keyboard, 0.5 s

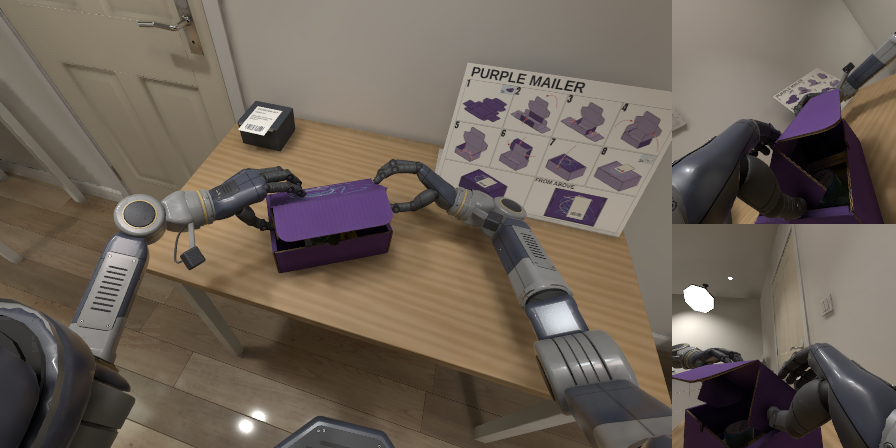R 97 481 455, -94 33 -6, -29 -71 64, 40, tips 15 19 124, 21 75 126, 4 75 125, -13 75 122, -27 77 110. L -100 479 411, 56 77 31, -65 64 -42, 77, tips 15 -1 124, 21 -93 125, 4 -93 125, -13 -93 122, -27 -93 108. Base. Head 12 52. Camera 1384, 0 79 61, 100 0 0

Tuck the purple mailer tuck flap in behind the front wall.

R> d13 r5 w2 i1 e1 l3 z32 thumb 1 -21 0 index 0 17 0 middle 0 18 0 ring 1 15 0 little 0 18 -2 L> a4 f1 s3 i2 e2 l2 x1
